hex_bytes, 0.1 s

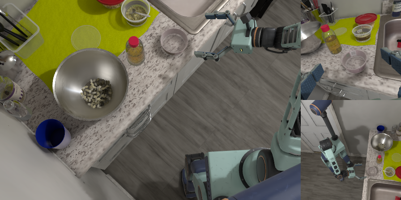R 162 999 499, -86 43 26, 29 -1 96, 138. Camera 1137, -1 97 26, 100 1 0

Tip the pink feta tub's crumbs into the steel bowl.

done
